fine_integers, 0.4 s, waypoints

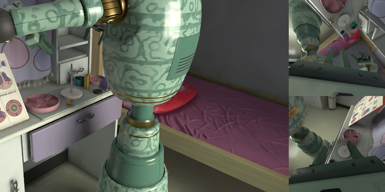R 387 -91 302, -22 71 -67, 86 46 21, 64. L 363 193 317, -7 -65 -75, 63 -61 48, 20. Base. Camera -647 1036 752, 48 -77 -43, -82 -57 11
38653,-9101,30179,-11540,-21565,-7622,6401,36344,19337,31749,23297,7955,-3887,2030,0,0,0

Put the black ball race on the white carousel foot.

38994,-9193,30128,-15629,-13687,-9211,6401,37787,18220,30705,17494,12347,-4989,2030,3,5,0
